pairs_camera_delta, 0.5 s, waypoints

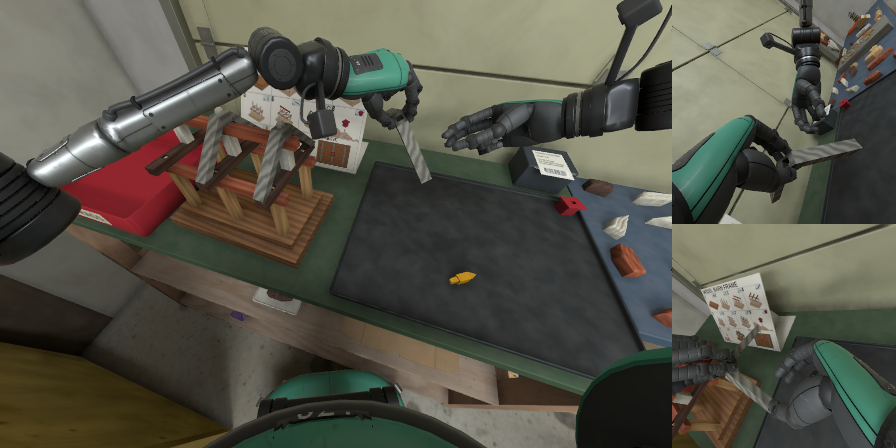R 211 -147 395, -88 36 33, 8 -56 82, 30, tips 15 25 125, 24 69 126, 6 69 125, -10 40 66, -21 39 59. L 107 -184 392, 44 20 87, -85 41 33, 15, tips 15 -35 126, 21 -65 128, 3 -65 128, -10 -40 67, -22 -39 59. Base. Camera 447, 1 -62 -78

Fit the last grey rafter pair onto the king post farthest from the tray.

R: position x=+0 y=+0 z=+0 grip=-1 thumb thumb_x=+0 thumb_y=+0 thumb_z=+0 index index_x=+0 index_y=+0 index_z=+0 middle middle_x=-1 middle_y=+0 middle_z=+0 ring ring_x=+0 ring_y=+0 ring_z=+0 little little_x=-1 little_y=+0 little_z=+0 | L: position x=-85 y=-78 z=-83 rotation rx=-22.8 ry=-21.7 rz=-11.3 grip=-14 thumb thumb_x=+0 thumb_y=-20 thumb_z=-6 index index_x=+0 index_y=+9 index_z=-2 middle middle_x=+1 middle_y=+9 middle_z=-3 ring ring_x=+0 ring_y=+0 ring_z=+0 little little_x=+0 little_y=+0 little_z=+0 | base forward=+0 left=+0 turn_left=+0.0
